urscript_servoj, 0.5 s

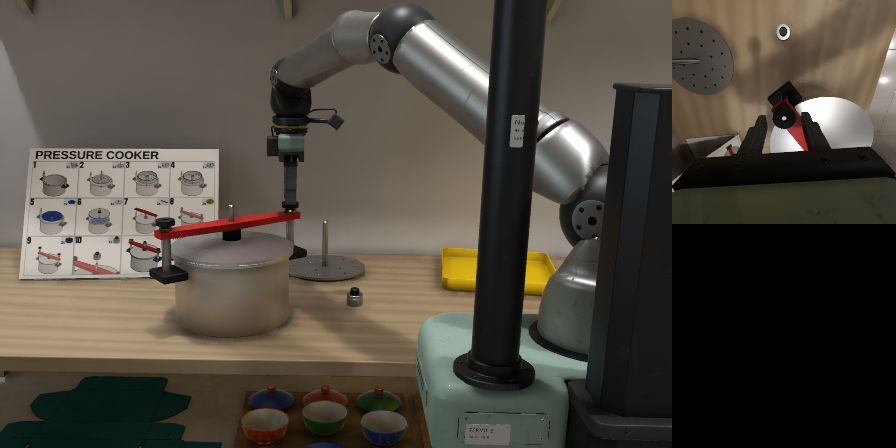R joints -50 53 -24 57 20 73 113, 563 423 220, 0 0 -100, -99 -11 0, 46. Torso joints 580. Base. Camera -830 323 498, 97 1 -23, 1 -100 2
servoj([-0.8736, 0.9207, -0.4181, 1.0023, 0.3499, 1.2796, 1.9717])
rq_move(149)
set_torso([0.580])
set_base([0.000, 0.000, 0.0000])

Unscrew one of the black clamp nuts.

servoj([-0.8738, 0.9341, -0.4136, 1.0186, 0.3531, 1.2509, 1.9674])
